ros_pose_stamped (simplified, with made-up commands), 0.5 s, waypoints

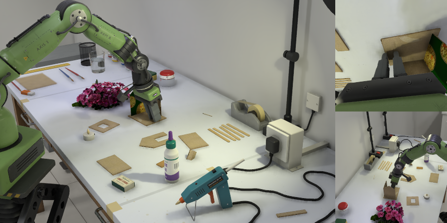R 407 -368 19, 22 -16 -96, 60 80 0, 15. Camera -997 -800 686, 88 24 -41, 25 -97 -4
pose: {position: {x: 0.4066, y: -0.3678, z: 0.0193}, orientation: {x: 0.310, y: 0.940, z: -0.044, w: 0.132}}
gripper: {position: 0.0154}

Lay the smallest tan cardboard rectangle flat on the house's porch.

pose: {position: {x: 0.4064, y: -0.3677, z: 0.0190}, orientation: {x: 0.310, y: 0.940, z: -0.044, w: 0.132}}
gripper: {position: 0.0304}
